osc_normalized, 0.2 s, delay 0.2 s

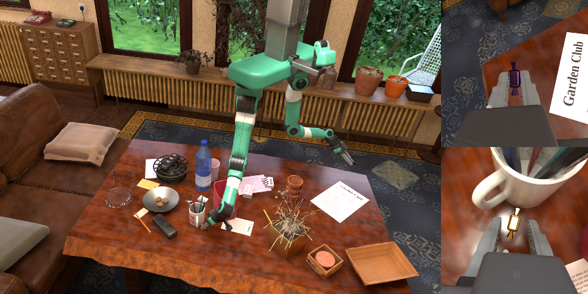R 33 -476 32, -51 -5 -86, -11 99 0, 34. L 318 473 134, 69 30 -66, 29 -95 -13, 14. Base. Camera 908 -1296 1417, -56 58 -59, 69 72 5

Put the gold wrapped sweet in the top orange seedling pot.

[-0.013, -0.002, -0.021, 0.000, 0.000, 0.000, 0.16, 0.000, 0.000, 0.000, 0.000, 0.000, 0.000, 0.70, 0.000, 0.000, 0.000]
